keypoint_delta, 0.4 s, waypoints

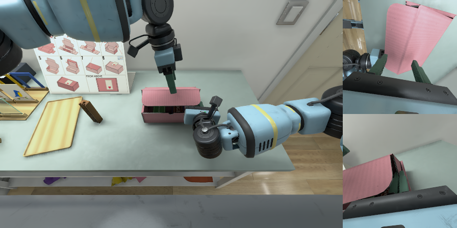R 102 381 352, 2 28 96, 100 7 -4, 1. L 5 286 346, 21 97 -9, -1 10 99, 66. Base. Head 0 53. Camera 1287, 0 80 60, 100 0 0

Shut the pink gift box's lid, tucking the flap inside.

R500500500503500499494499500 L506499503501502496497499496 B500500500
